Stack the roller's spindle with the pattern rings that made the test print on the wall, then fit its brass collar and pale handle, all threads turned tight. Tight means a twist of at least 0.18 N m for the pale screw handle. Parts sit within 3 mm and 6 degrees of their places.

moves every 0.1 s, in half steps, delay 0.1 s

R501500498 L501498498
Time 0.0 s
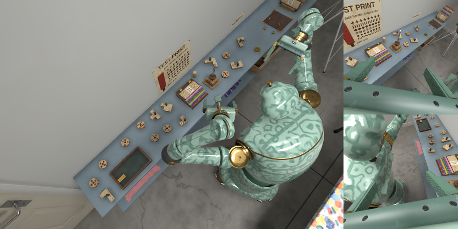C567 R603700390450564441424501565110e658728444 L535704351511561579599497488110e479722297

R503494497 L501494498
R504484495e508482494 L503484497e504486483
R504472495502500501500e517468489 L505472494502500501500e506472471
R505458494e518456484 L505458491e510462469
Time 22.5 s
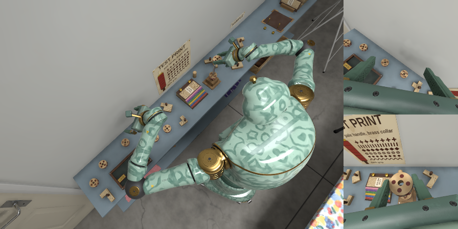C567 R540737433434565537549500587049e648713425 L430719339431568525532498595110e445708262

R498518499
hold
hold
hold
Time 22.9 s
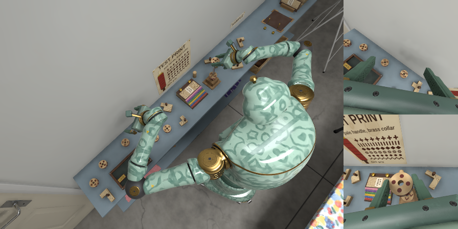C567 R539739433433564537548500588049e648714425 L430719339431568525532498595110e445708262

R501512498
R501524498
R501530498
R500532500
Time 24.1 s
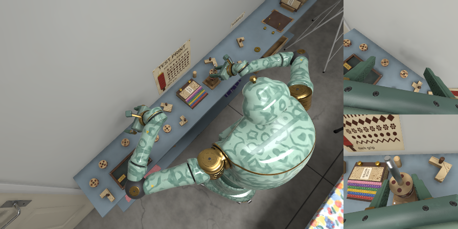C567 R539769433433564537548500587049e649728421 L430719339431568525532498595110e445708262

R500510500
hold
R501500498498500499500
hold
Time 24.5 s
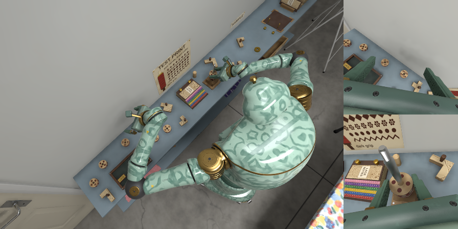C567 R539770433433564537549500587049e649729421 L430719339431568525532498595110e445708262

hold
R501500498500500500518
hold
hold
hold
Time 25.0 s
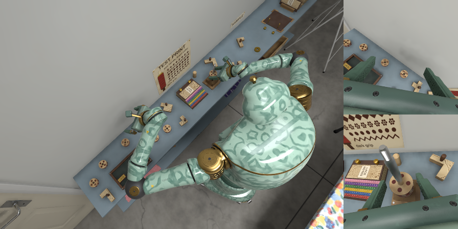C567 R539770433433564537549500587067e649729421 L430719339431568525532498595110e445708262

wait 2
R514492493 L485508493500498500460
R531486484 L468520486500494500460
R555478478500504500500 L447534473500486500477
R570476485500512500500 L430544465499482502500
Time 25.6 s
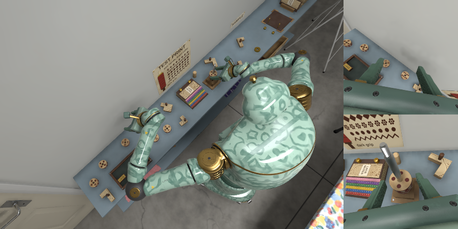C567 R544768431433564537549500587067e655726419 L425722337431569522529498596070e447708258

R562490523502522501500 L421550460500478503500
R547506563502530501500 L418552458500474503500
R532510584502534501500 L418554455499470502500
R523504587502534501500 L419554450499468502500
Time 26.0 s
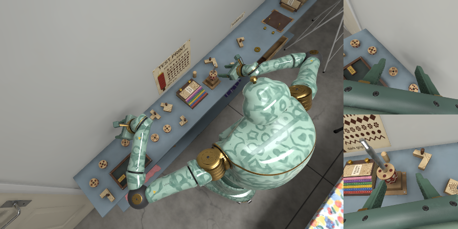C567 R556767438440563549564500577067e661723416 L407733328427568509511499599067e449709252

R522496586502534501500 L423554443500468503500
R522490586503534503500 L426554438499466504500
R520488585503532503500 L433552434499466504500
R521490580503528500500 L438554427499466502500
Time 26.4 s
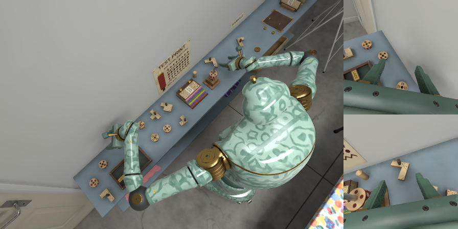C567 R561766460455562565583501556067e658724418 L389747314426566488483500599067e449711251

R517490561503518500500e487494510 L443552421500466503500
R510492537502510501500 L449552418500466503500
R506496518 L453552416499468502500
R502498504500502500500 L456550416499470502500
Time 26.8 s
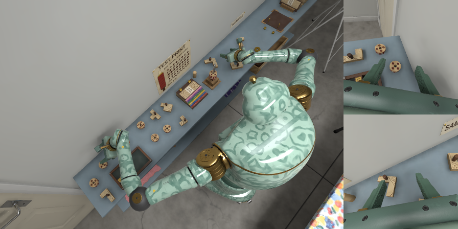C567 R564765470462561569588500548067e656723419 L378757299430565472462500592067e450713251

L457552417500472503500
L459558418500474503500
L461560428499478502500
R500500500 L465560442499484502500
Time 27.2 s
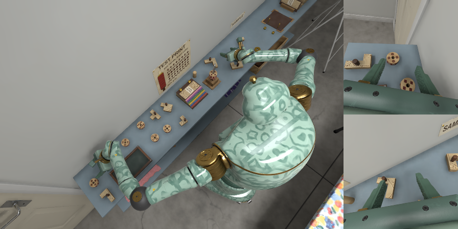C567 R564764470462561570588500548067e656723419 L368769281436564458444499583067e449716252

L476552464500492500500
L484538482
L494520492
hold
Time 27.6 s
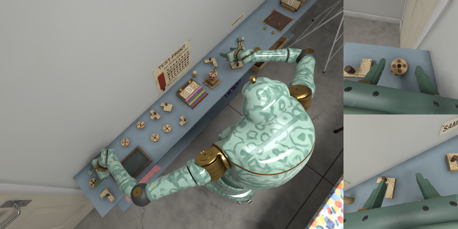C567 R564765470462561570588500548067e656723419 L363779274439564454440500580067e449720255

hold
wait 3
L499498502
hold
hold
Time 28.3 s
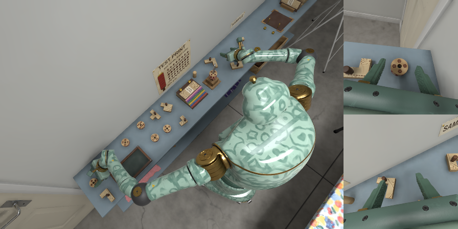C567 R564765470462561570588500548067e656723419 L363779274439564454440499580067e449720256

hold
L494516495
L488532490
L485540487e496516520
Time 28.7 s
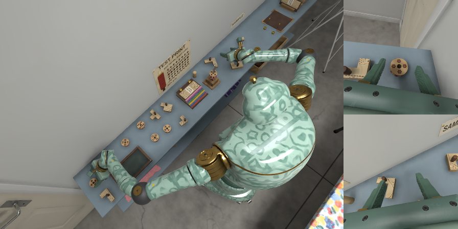C567 R564765470462561570588500548067e656723419 L361783273439564454440499580067e449722257

L486538488
L488532490
L491526492
L495514496
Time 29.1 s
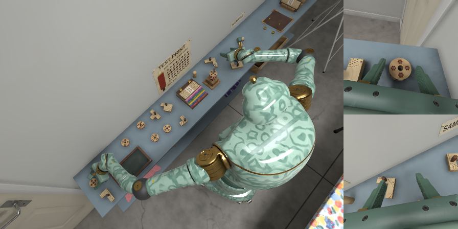C567 R564765470462561570588500548067e656723419 L358791271439564454440499580067e448726261

hold
hold
hold
L500500500500500500475
hold
